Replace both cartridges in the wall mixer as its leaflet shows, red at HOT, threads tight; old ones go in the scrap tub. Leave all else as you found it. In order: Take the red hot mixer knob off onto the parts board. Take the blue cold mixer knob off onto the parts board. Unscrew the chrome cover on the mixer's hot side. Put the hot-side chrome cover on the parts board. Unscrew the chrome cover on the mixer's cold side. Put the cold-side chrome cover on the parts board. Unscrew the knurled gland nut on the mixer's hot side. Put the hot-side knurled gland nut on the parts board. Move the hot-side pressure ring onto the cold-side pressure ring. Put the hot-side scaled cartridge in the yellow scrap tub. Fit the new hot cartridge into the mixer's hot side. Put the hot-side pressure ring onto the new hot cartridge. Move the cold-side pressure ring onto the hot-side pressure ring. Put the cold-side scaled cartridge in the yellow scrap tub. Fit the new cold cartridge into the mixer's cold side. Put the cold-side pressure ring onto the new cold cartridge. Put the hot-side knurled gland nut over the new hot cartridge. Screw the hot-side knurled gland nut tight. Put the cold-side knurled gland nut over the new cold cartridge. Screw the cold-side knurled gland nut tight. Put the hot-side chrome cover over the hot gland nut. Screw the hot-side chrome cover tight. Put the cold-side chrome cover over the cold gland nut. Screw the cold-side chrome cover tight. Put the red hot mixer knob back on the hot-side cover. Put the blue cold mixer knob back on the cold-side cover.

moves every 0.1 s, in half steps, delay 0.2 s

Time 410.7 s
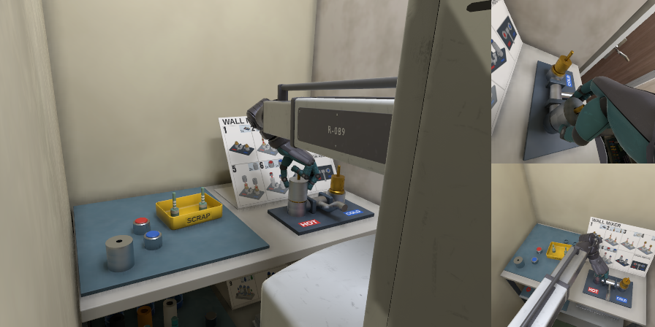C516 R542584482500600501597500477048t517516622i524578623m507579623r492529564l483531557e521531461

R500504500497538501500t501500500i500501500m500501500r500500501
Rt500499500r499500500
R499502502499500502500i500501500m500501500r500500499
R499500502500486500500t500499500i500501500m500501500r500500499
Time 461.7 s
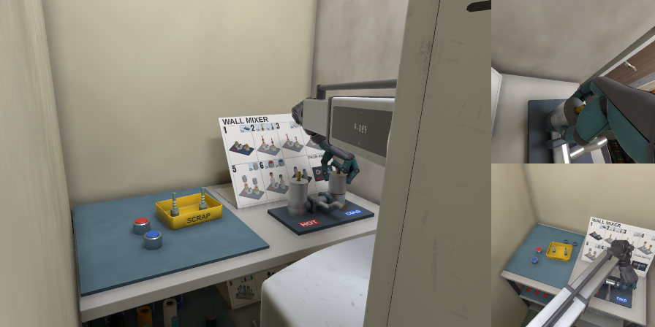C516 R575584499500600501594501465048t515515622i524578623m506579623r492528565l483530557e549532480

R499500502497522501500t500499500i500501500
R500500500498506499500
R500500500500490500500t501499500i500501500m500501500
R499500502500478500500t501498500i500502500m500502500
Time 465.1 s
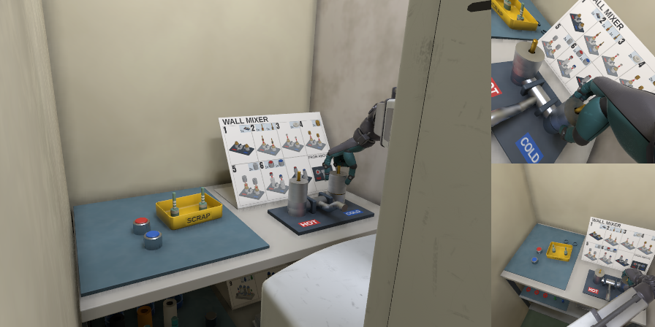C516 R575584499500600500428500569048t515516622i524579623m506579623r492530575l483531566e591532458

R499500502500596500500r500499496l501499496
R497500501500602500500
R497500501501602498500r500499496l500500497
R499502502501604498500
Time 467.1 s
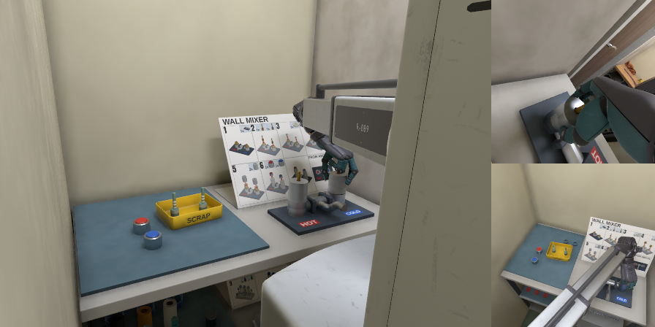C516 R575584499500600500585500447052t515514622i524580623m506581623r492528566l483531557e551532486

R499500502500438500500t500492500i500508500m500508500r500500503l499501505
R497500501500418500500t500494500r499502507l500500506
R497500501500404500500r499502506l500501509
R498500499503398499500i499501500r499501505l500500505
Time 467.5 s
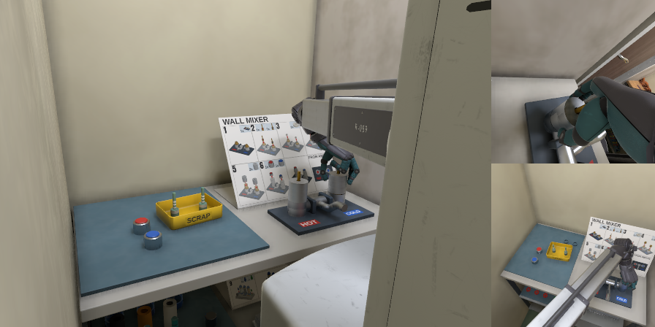C516 R575585500500600500596500472062t516508622i524585623m506585623r492528567l483531559e549532479

R498500499503398499500r500500504
R498500499503396499500r500501503l500501502
R498500499502396501500r500501503l500501502
R498500499502396501500l500501505
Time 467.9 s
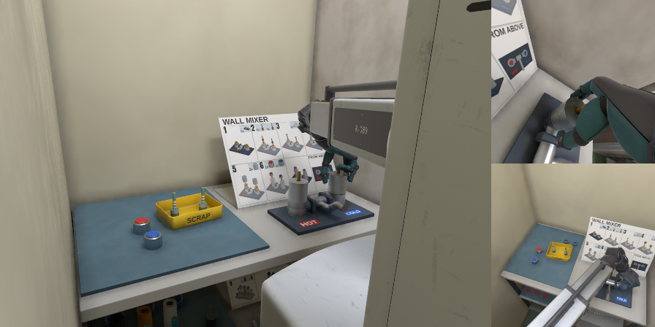C516 R575585500500600499587501550068t515506622i523589623m506589623r491530575l482531566e555532456

R500498500502396501500r500501502
R501498498502396501500l500500502
R501500498502396501500t500501500i500499500m500499500l500500501
R502500501503398502500t500505500i500496500m500496500l500500501
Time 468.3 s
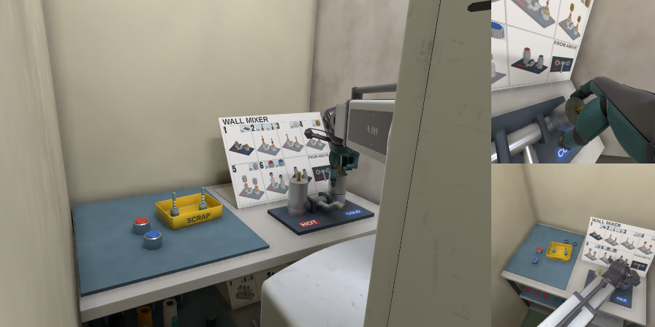C516 R574585499501600498537501593068t515505622i523589623m506589623r491531578l482532569e566532448

R502500501502398504500t500506500i500495500m500495500
R502498501501404503500i500495500m500495500
R502500501501414503500i500495500m500495500
R499500502501434503500i500495500m500495500
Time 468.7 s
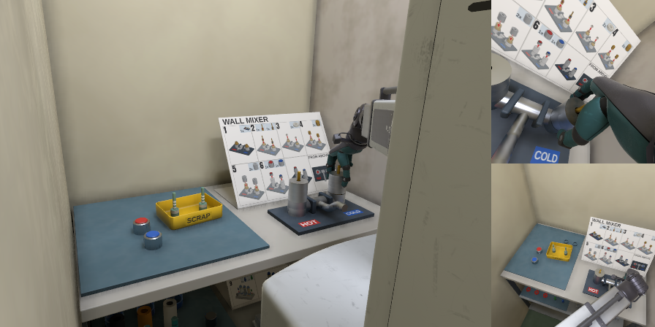C516 R575585499501600499465501594062t515509622i523585623m506586623r491532579l482532570e582532450

R499500502499456502500t499502500i500495500m500495500
R500500500497478501500t500503500i500495500m500495500
R500500500499496502500t500504500i500499500m500499500
R500500500499510502500t500504500
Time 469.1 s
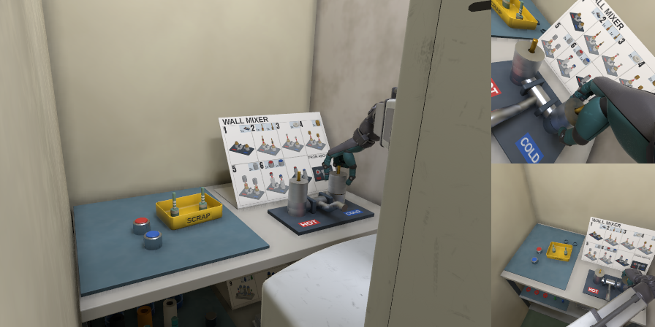C516 R575584499501600500424500564052t515512622i523579623m506580623r491532579l482532570e592532460

R500500500499522502500t500501500m500498500
R499502502500540500500t500506499i500495500m500494499r500499497l501500499
R499502502500562500500t501512498i500492500m500491498r500499496l501499496
R499500502500582500500t501514497i499491499m500490498l502499496
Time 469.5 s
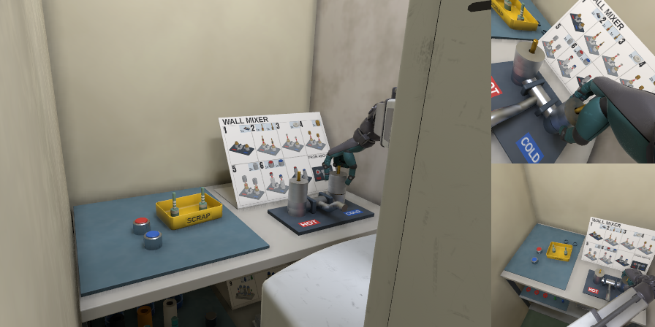C516 R575584499500600500428500569051t515514622i524580623m506581623r491532579l482532570e591532458

R499500502500596500500t502515497i499491499m500490498r500499496l502499496
R499502502501600498500r500499496l502500496
R499500502499602497500r500499496l501499496
R499500502499604497500r500499496l501499496
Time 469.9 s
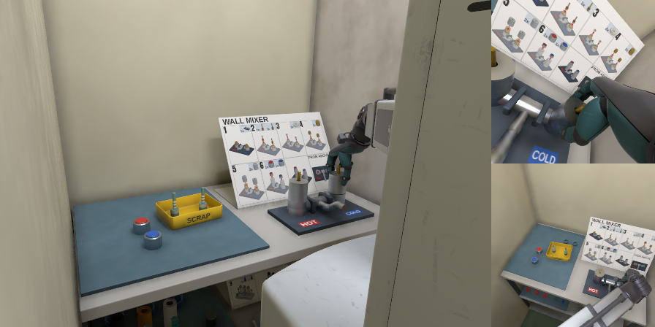C516 R575585499499600499484501599048t515516622i524578623m507579623r492530575l483531566e577532447

R499502502501604498500m499489498r500499496l500499496
R499502502501604498500
R499500502498604499500m499490498r500499496l500500498
R499500502498604499500r500499496l500501498
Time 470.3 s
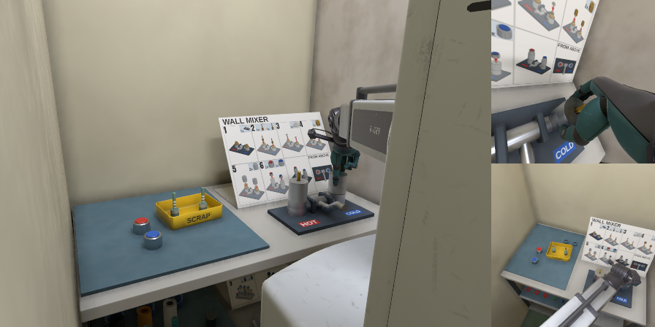C516 R575585499499600500547501588048t516516622i524578623m507579623r492529571l484530561e564532448

R501502503498604499500
R501502503497606498500r500500496
R500502500497604498500
R500500500498596499500
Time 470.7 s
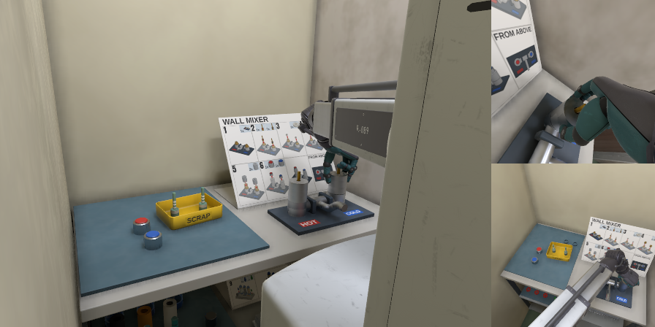C516 R575585500499600501595501533048t516516622i524578623m506579623r492528567l483531558e552532462

R500500500497586501500t500513498i499492500m500492499r500500498l501500500
R499500502497566501500t500506499i500497500m500496499r500500499l501500500
R499500502497544501500t499500500i500501500m500501500r500500501l500500501
R500502500497522501500t500499500l500500501
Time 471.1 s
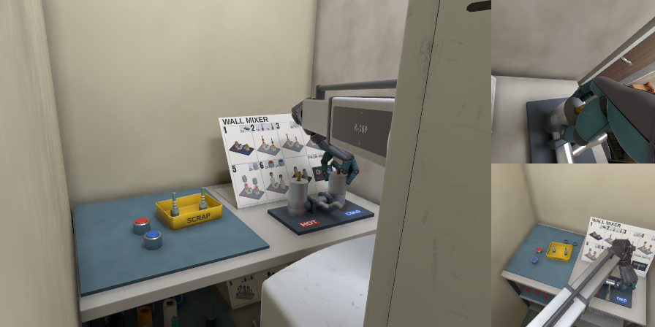C516 R575585499500600501593500464048t516515622i524578623m506579623r492528565l483531557e549532480

Rt500499500
R499500502500502500500t500499500i500501500m500501500r500500499
Rt500498500i500502500m500502500r500500499
Rt500494500i500507500m500506500r500500501l500500502
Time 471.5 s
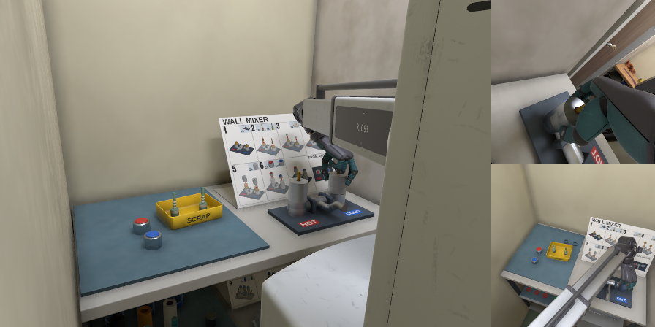C516 R575585499500600500584500446051t516514622i524580623m506581623r492528567l483531557e551533487

Rt500492500i500509500m500508500r499501506l500499505
Rl499501509
R500500500500498500500t499497500m500503500r500501505l500500506
R502500501500496500500r500501503
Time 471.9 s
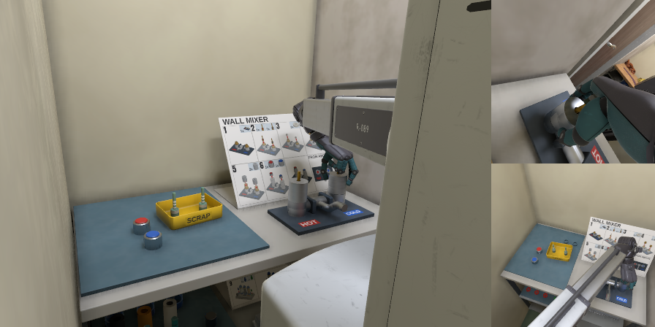C516 R575585499500600500584500445065t516507622i524588623m506587623r492529570l483530560e551533487

R502500501500488500500r500501503l500501502
R500500500500480500500r500501503l500501503
R498500499500462500500r500501503
R499500502500440500500r500501503l500501505
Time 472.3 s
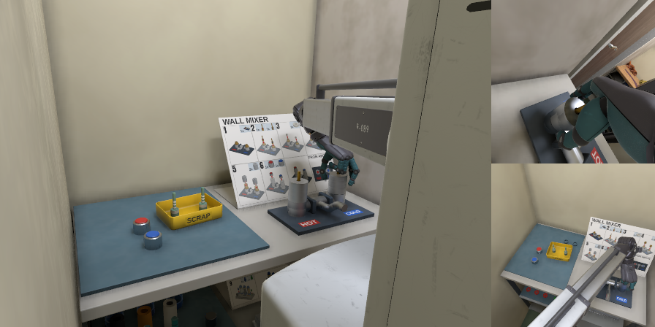C516 R576585500500600500587500451068t515506622i524590623m506589623r492530575l482531565e550533485

R499500502500420500500
R497500501500406500500
R498500499502398501500
R498500499503396499500
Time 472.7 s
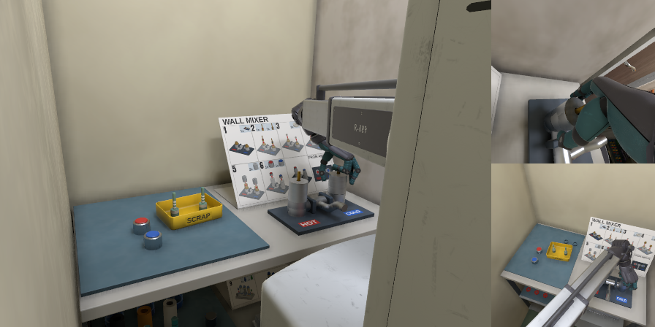C516 R575585500500600499599500486068t515506622i524590623m506589623r492531578l482532570e549532475

R498500499503396499500
R498500499502398501500
R498500499502398501500
R499500497502396501500
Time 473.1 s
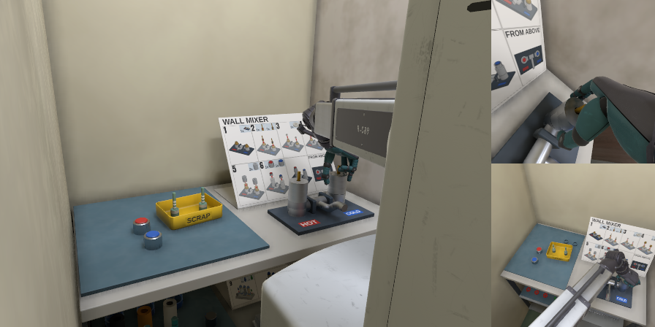C516 R575585499500600499582501557068t515506622i524590623m506589623r492531579l482532570e555532456

R501500498502396501500
R503498499503396502500i500501500
R502498501502398504500t500504500i500497500m500496500
R502500501501398503500t500505500i500496500m500495500
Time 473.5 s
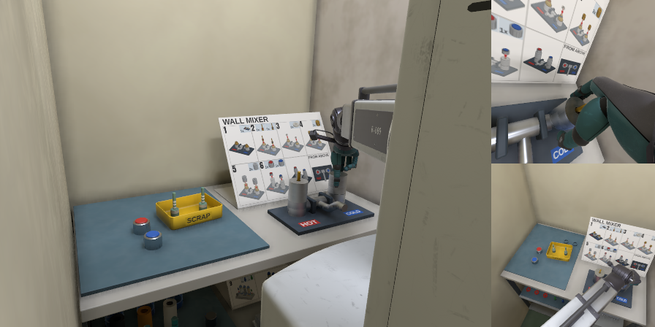C516 R575585499501600498512501599068t515506622i524590623m506589623r492531579l482532570e574532447

R501500503501402503500i500495500m500495500
R501500503501412503500t500503500i500494500m500495500
R500500500501432503500i500494500m500495500
R500500500501454503500t500502500i500494500m500495500
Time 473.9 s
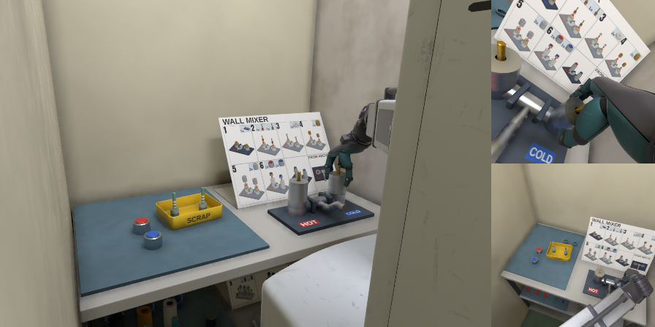C516 R575585499501600499451501587060t515510622i524586623m506585623r492531579l482532570e586532452

R500500500499476502500t500502500i500494500m500495500
R499500502497494501500t500503500i500494500m500500499
R500500500497510501500t500504500i499499500m500501500
R500500500499520502500t500504500m500501500
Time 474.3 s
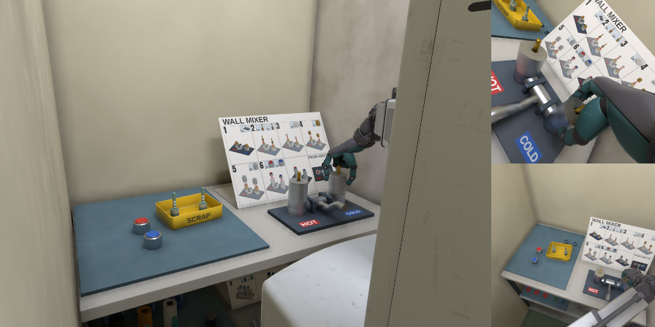C516 R575585499501600501423500564053t515512622i524580623m506581623r492531579l482532570e592532460

R500500500500538500500t500502500i499498500m500497500r500500499
R499500502500560500500t501507499i499494500m500494499r500499497l500500498
R499502502500580500500t501513497i499490499m500491498r500499496l501499496
R499502502500594500500t501514497i499490499r500499496
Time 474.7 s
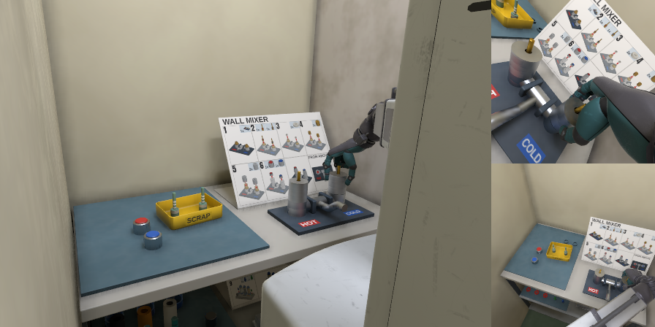C516 R575585499500600499438501578051t515515622i524580623m506581623r492531579l482532570e588532454

R499500502501600498500r500499496l502499496
R499500502501604498500r500499496l502500496
R499500502501604498500r500499496l501500496
R499500502499604497500r500499496l501499496
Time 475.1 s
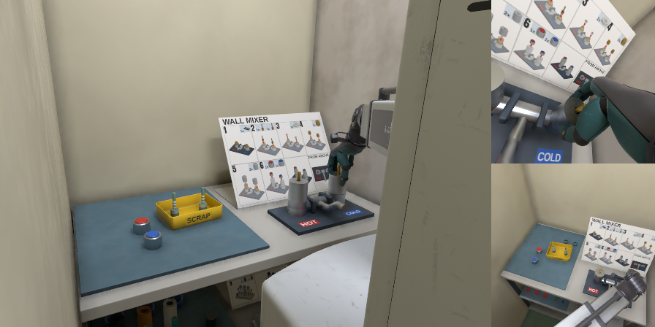C516 R575585499499600499500501600048t515516622i524579623m506580623r492530574l483531565e573532447

R501502503499604497500r500499496l500499496
R501502503499604497500r500499496
R501500503498604499500r500499496l500500498
R501500503498604499500r500499496l500501498
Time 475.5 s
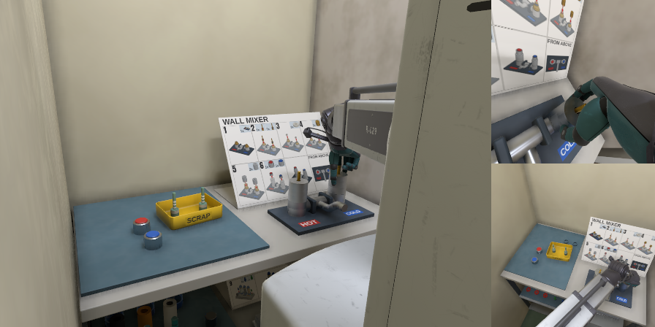C516 R575585499499600500569501573048t515516622i524578623m506580622r492529570l484530560e557532453

R501502503498604499500
R502502501497604498500m500493499r500500497l500501498
R502500501497598498500
R502500501496588500500i499492500
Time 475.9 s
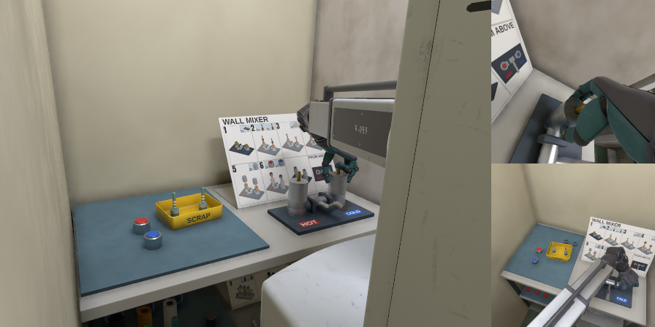C516 R575585500499600501599501516048t515516622i524578623m506580622r492528567l483531558e550532466

R500500500497568501500t500506499i499496500m500497500
R500500500497546501500t501500500i500501500m500500499r500500501l500500501
R500500500497524501500t500499500m500501500
R500500500497506501500t500499500i500501500
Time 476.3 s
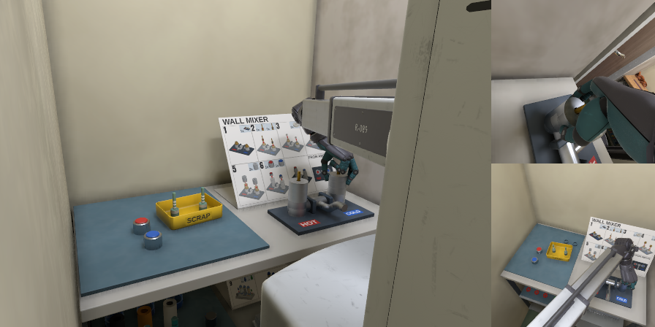C516 R575585499500600501588500452049t515515622i524579623m506580623r492528565l483531556e550533485

R499500502500490500500t500499500m500501500
R499500502500480500500t500498500i500502500m500502500
R499500502500462500500t500494500i500505500m500505500r500500501l500500502
R499500502500440500500t500492500i499509500m500508500r500500503l499501504
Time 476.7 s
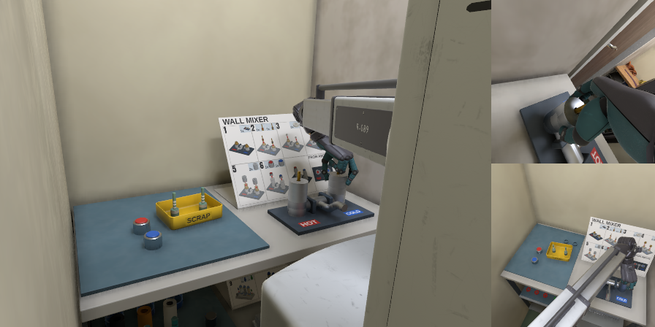C516 R575585500500600500587500450052t515514622i525580623m506582623r492528566l483531557e550533485

R498500499500420500500t500494500m500506500r499503506l500500506
R498500499500406500500r499502506l500501509
R497500501502398501500i500501500l500500507
R497500501502396501500r500500505l500500505
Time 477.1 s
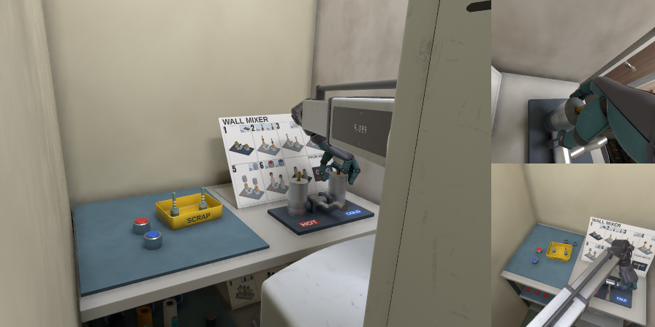C516 R575585500500600499600500495068t515506622i524589623m506589623r492529571l482531562e549532470

R498500499503396499500r500501503l500501502
R499500497503396499500r500501503l500501502
R498500499502396501500l500501502
R500500500502396501500l500500503
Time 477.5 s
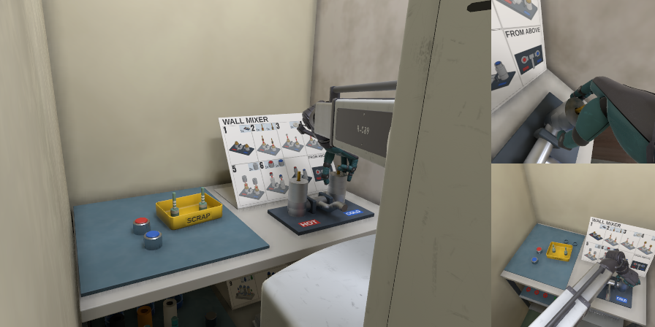C516 R575585499500600499577501564068t515506622i524589623m506589623r491531577l482532567e558532453

R501500498503398502500
R501498498503398502500i500501500
R502498501502398501500t500504500i500498500m500496500
R502500501501396503500t500505500i500497500m500495500
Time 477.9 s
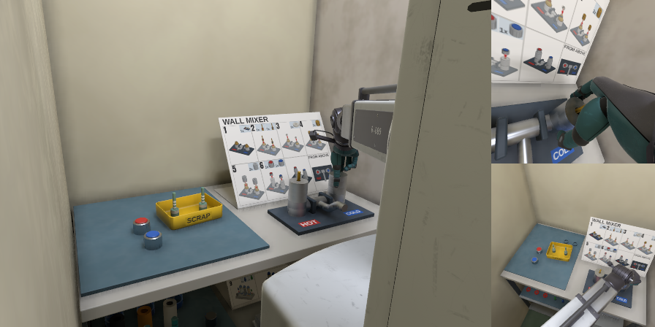C516 R574585499501600499521501598068t515506622i524589623m506589623r491531578l482532570e570532447

R502500501501402503500i500495500m500495500
R502498501501412503500t500503500i500495500m500495500
R501498503501432503500t500502500i500494500m500495500
R501500503501454503500i500494500m500495500
